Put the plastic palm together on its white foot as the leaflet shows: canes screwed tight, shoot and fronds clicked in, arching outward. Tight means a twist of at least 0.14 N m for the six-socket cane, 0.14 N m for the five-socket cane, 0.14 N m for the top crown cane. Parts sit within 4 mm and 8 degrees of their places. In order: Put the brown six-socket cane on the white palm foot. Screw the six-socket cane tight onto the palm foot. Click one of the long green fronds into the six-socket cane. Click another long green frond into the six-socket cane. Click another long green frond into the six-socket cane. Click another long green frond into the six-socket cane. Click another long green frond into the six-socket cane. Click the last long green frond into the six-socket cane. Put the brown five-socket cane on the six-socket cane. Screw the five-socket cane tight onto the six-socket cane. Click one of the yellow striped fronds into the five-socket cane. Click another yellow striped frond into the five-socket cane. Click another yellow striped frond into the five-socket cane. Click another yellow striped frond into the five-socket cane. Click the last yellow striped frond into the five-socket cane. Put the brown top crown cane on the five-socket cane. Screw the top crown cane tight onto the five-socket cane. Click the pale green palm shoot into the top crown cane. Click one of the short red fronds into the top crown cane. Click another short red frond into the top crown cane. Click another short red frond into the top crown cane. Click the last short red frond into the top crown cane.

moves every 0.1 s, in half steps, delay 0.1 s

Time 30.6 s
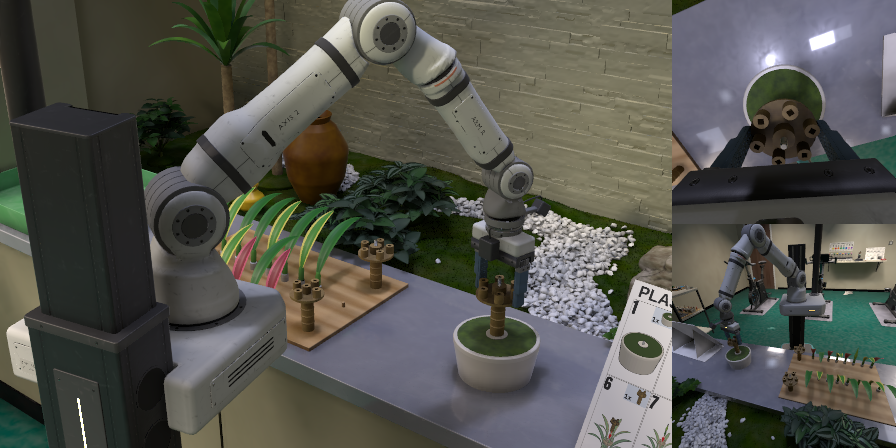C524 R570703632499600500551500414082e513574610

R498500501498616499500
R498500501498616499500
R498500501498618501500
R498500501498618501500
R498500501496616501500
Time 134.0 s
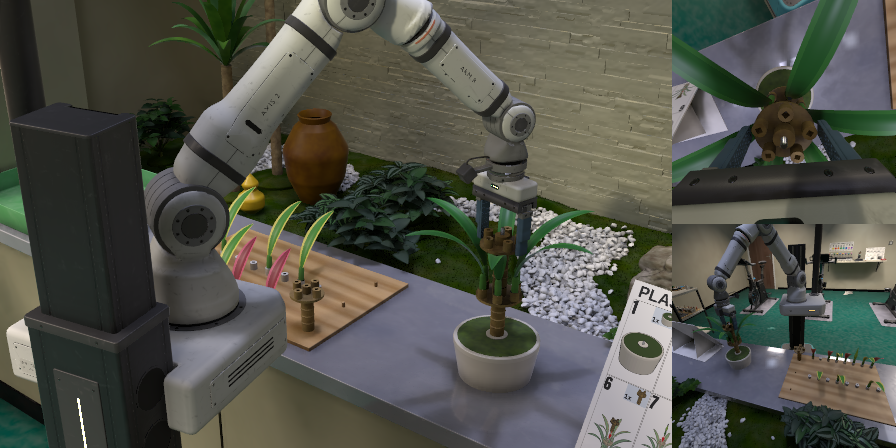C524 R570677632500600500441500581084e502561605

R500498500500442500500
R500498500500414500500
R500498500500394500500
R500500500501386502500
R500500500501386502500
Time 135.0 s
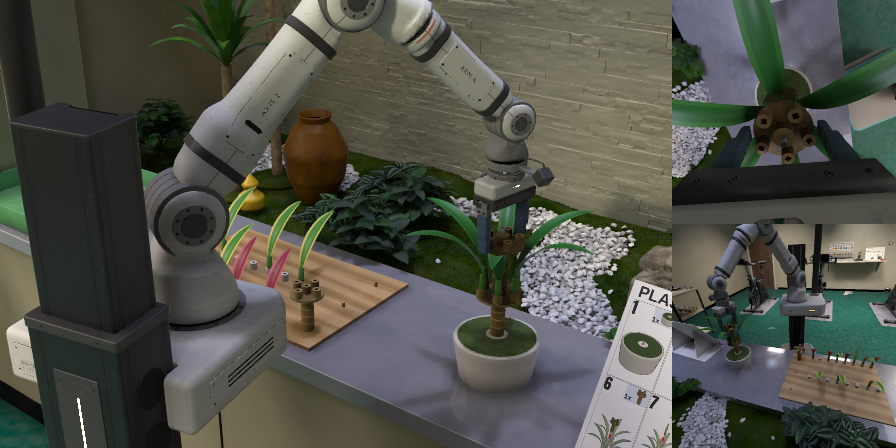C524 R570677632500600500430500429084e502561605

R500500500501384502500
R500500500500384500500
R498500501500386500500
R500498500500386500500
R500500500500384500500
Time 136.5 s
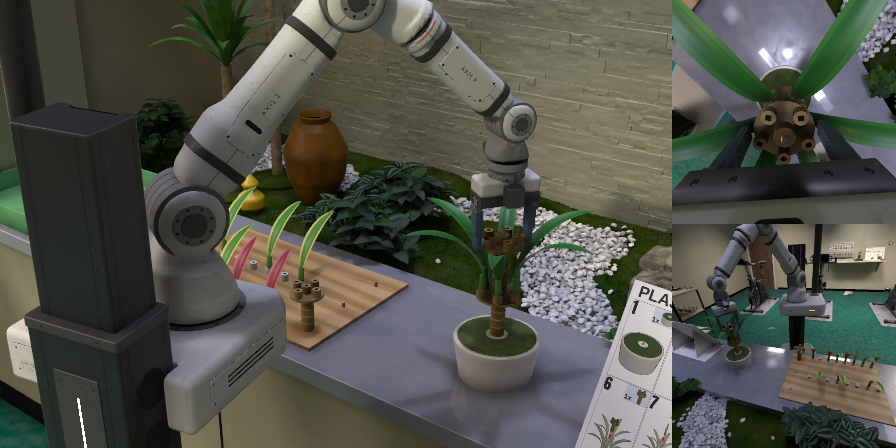C524 R570677632500600500597500526084e502561605

R500500500500500500460
R500500500500500500460
R500500500500500500460
hold
R499500498500500500460
R499500498500500500490
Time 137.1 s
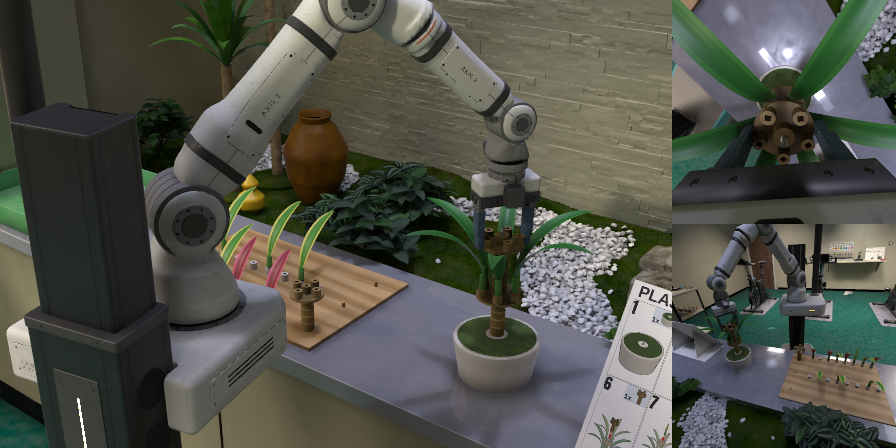C524 R570677632500600500597500526077e502561605

R500500500500506500490
R500500500500536500490
R500500500500568500500
R500500500500594500500
R500500500498608501500
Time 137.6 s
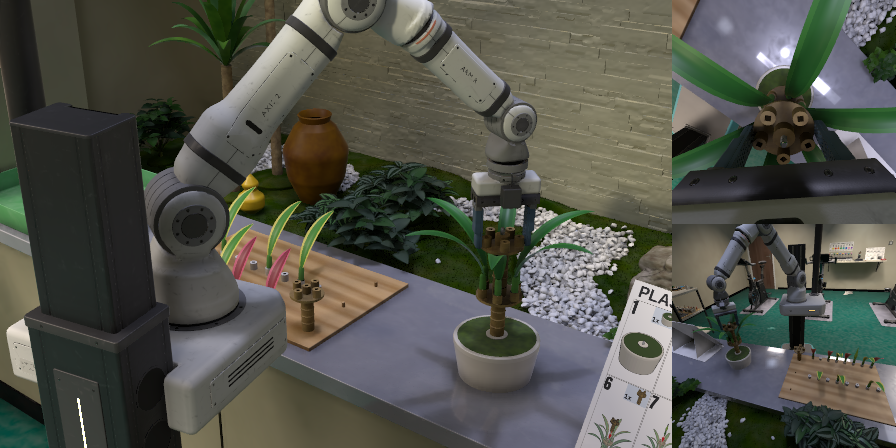C524 R570677632500600500600500501077e502561605

R500500500498614501500
R498500501498614499500
R498500499499614498500
R499500498498614501500
R500500500498616501500
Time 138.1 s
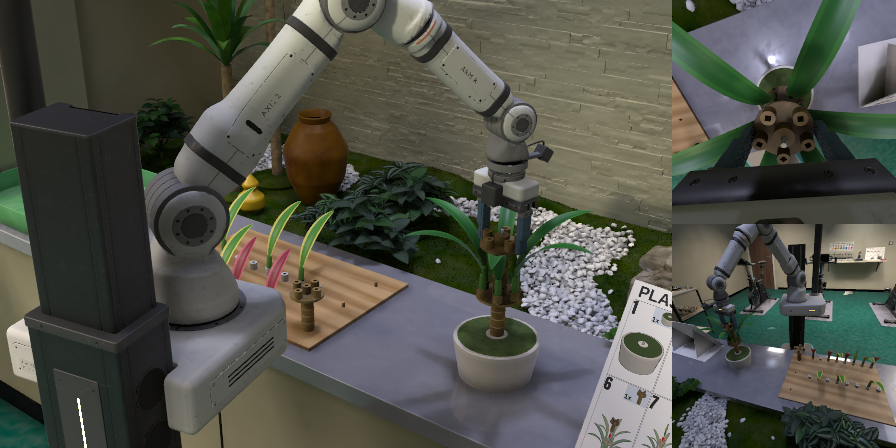C524 R570677632500600501554501416077e502561605

R498500501498616501500
R498500501498614499500
R500500500498614501500
R500500500498616501500
R498500501498616501500
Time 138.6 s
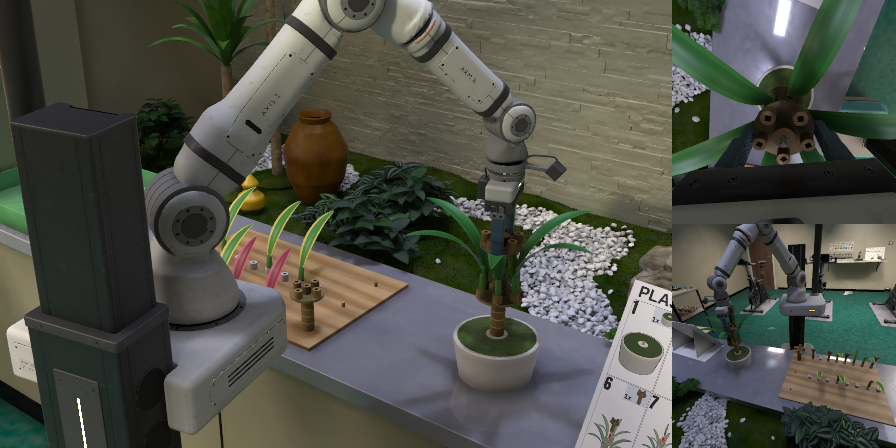C524 R570677632501600501454501411077e502561605

R498500501499614502500
R500500500499614502500
R498500501499616502500
R498500501499616502500
R498500501499614502500
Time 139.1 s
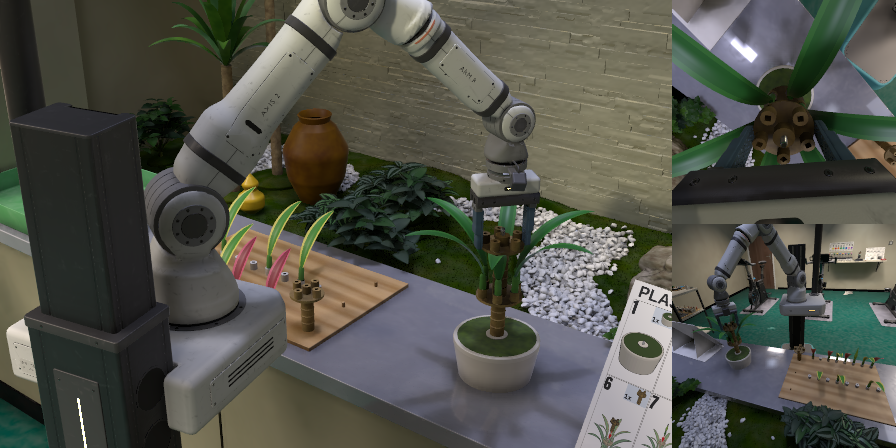C524 R570677632501600500400501496077e502561605

R500500500501612502500
R500500500501598502500
R500500500501578502510
R498500501501544502508
R498500501500516500500
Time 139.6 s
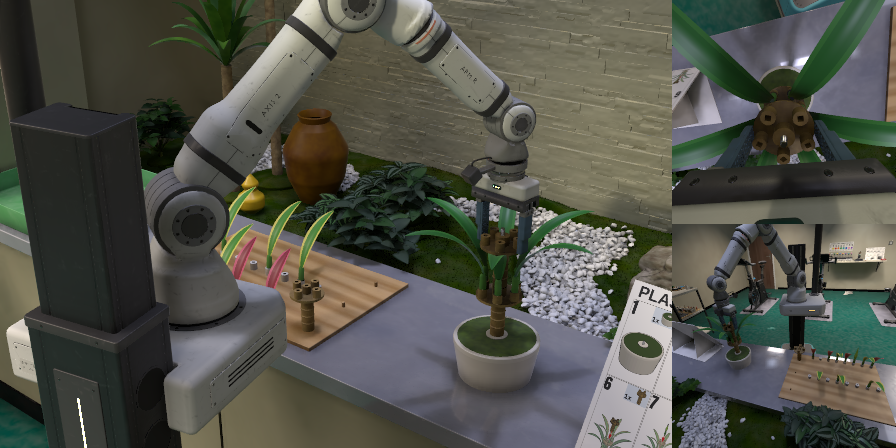C524 R570677632500600500436501577080e502561605

hold
R500498500500494500500
R502498499501470502500
R499500498502440501500
R499500498502412499500
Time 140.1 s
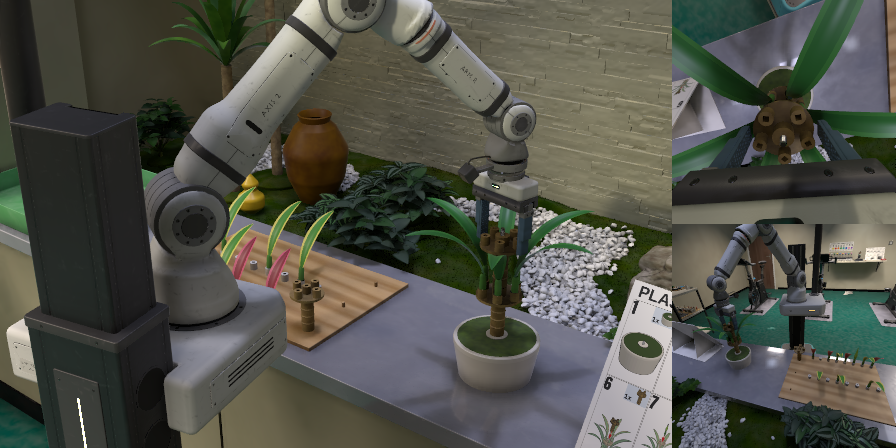C524 R570677632500600500435500576085e502561605

R500498500500394500500
R500498500500386500500
R500500500500384500500
R500500500500384500500
R500500500501384502500
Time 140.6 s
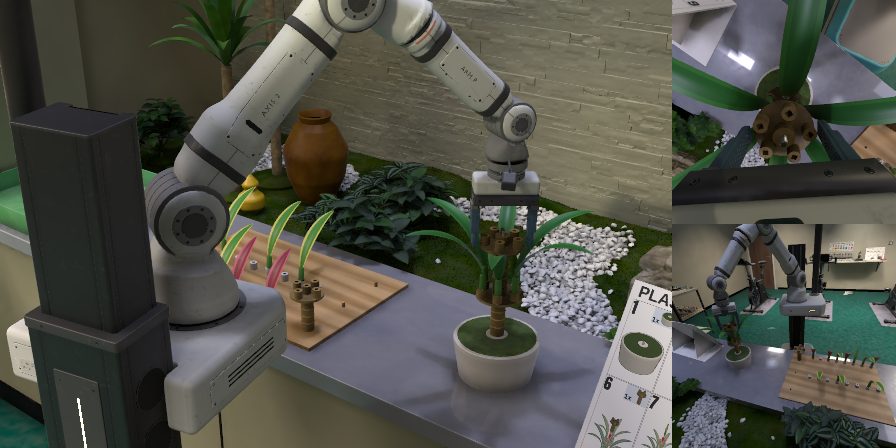C524 R570677632500600500400500493085e502561605

R500500500501384502500
R500500500502384499500
R498498501502384499500
R500498500500384500500
R500500500500384500500
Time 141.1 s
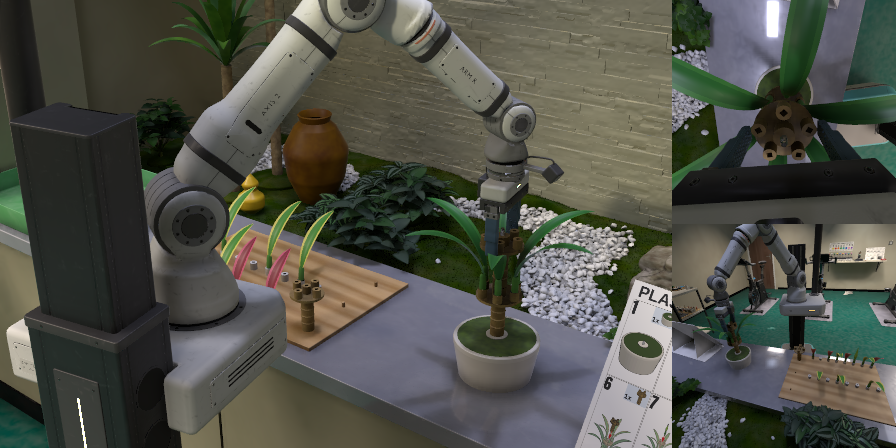C524 R570677632500600500457500410085e502561605

R500500500501384502500
R499500498501384502500
R500500500500384500500
R500500500500384500500
R500498500500384500500
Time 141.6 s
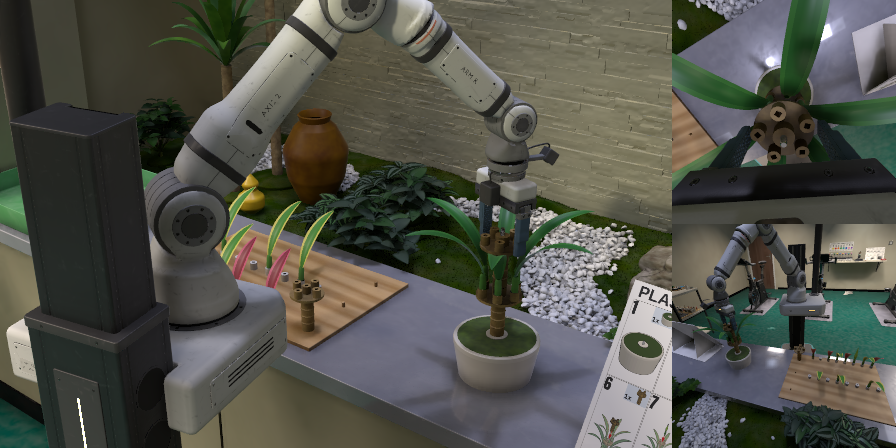C524 R570677632500600500558500418085e502561605

R500500500500384500500
R500500500500386500500
R500500500500396500500
R499500498500414500500
R499500498500448500500
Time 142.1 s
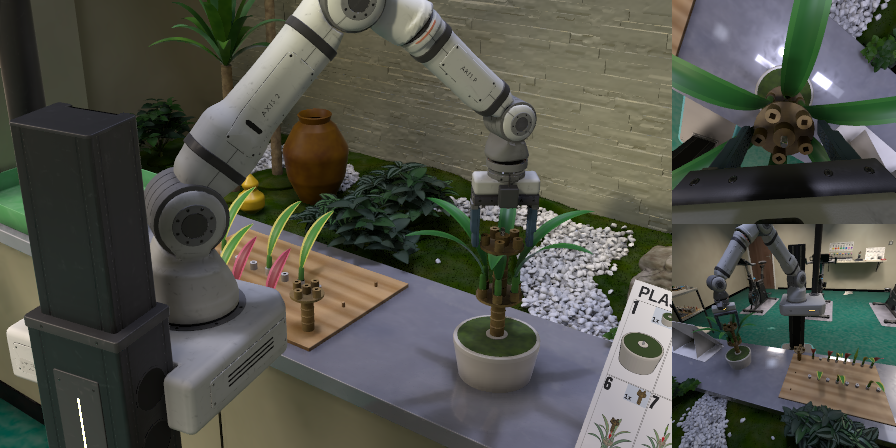C524 R570677632500600500600500507085e502561605

hold
hold
R500500500500500500500
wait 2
R500498500500500500460
R500498500500500500460
R500500500500500500460
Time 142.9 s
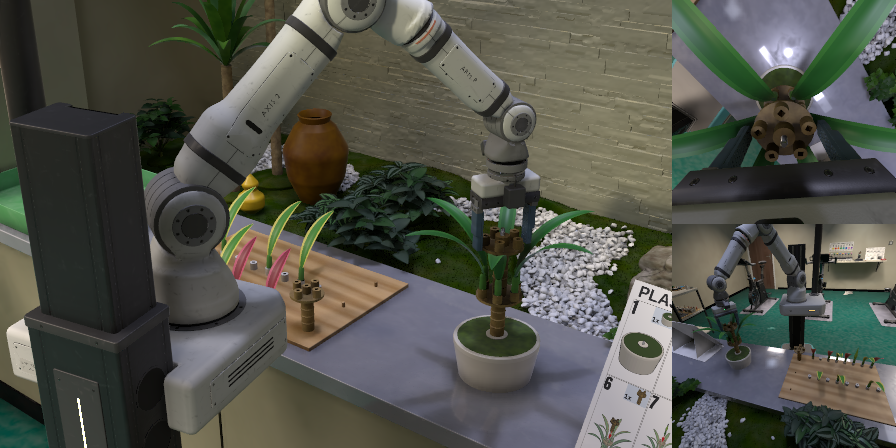C524 R570677632500600500595500530085e502561605

R498500501500500500460
R498500501500500500490
R500500500500500500490
R500500500500506500490
R500500500500534500500
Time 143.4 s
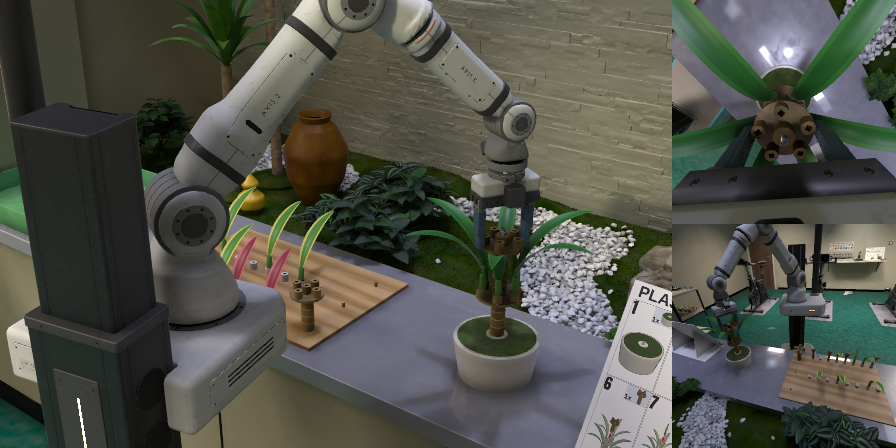C524 R570677632500600500596500530077e502561605

R500500500500568500500
R500500500500594500500
R500500500500606500500
R500500500500612500500
R500500500500614500500
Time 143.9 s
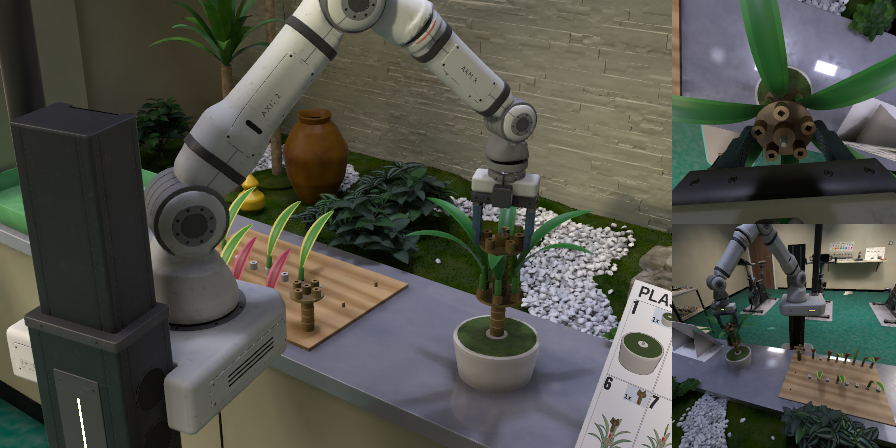C524 R570677632500600500591500458077e502561605

R500500500499614498500
R500500500499614498500
R500500500499614498500
R500500500498612501500
R500500500498612501500
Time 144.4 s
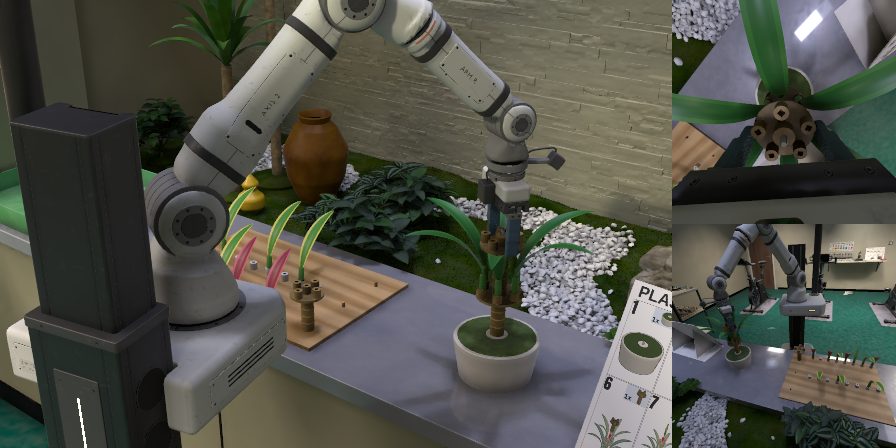C524 R570677632500600501510501401077e502561605

R500500500498614501500
R500500500498614501500
R500500500498614501500
R500500500498614501500
R500500500498612501500
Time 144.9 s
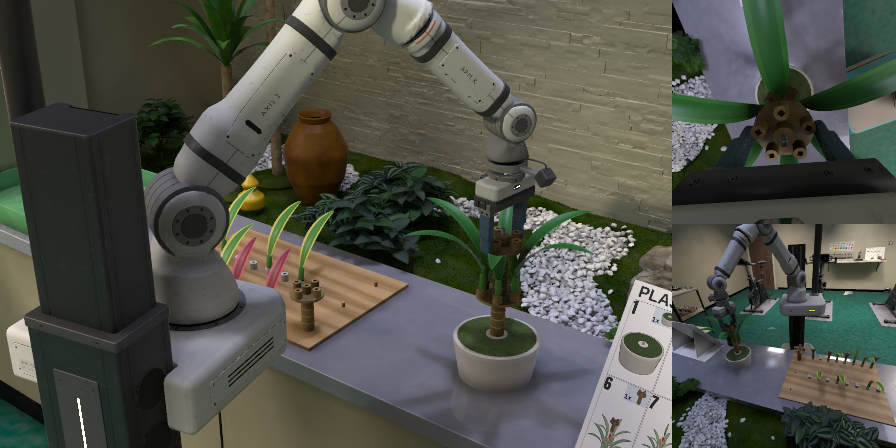C524 R570677632501600501420501440077e502561605

R500500500498608501500
R500500500499604502500
R498500501499596502500
R498500501501588502500
R498500501501578502500
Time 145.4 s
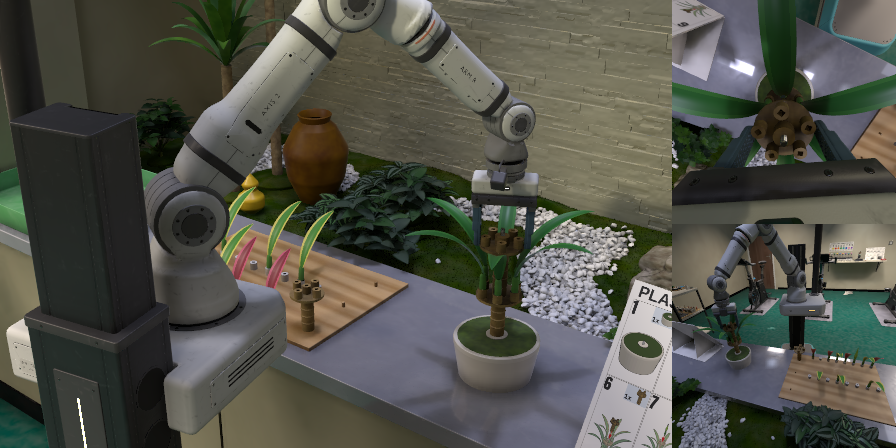C524 R570677632501600500404501529077e502561605

R498500501501568502500
R498500501501558502500
R498500501501550502500
R498500501501540502500
R498500501501530502500
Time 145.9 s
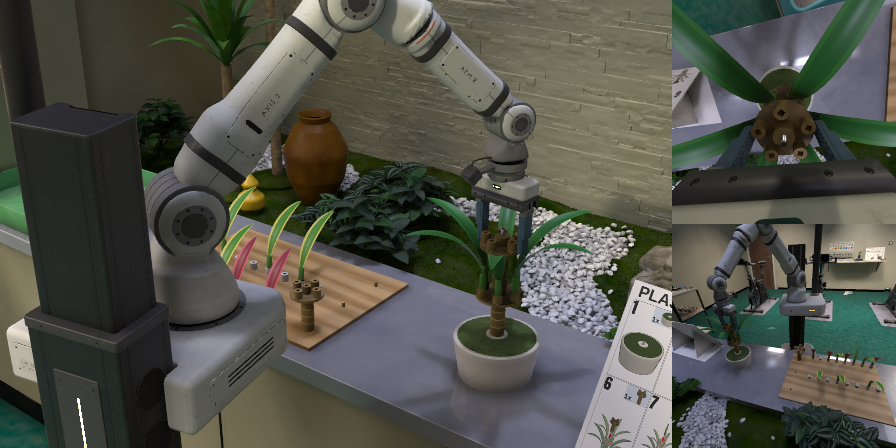C524 R570677632501600500434501575077e502561605

R498500501501524502500
R498500501500520500500
hold
hold
hold
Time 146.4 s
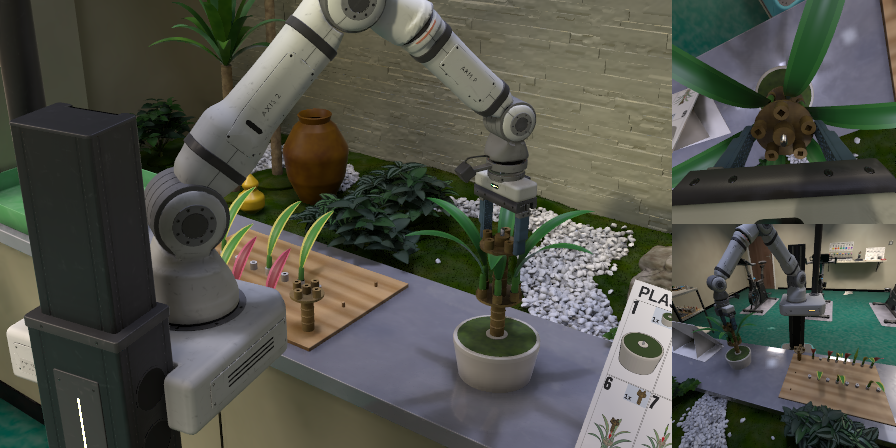C524 R570677632500600499447501585077e502561605

R500500500502502501510
R500500500501502502508
hold
hold
R500490500502500499500
R500472500
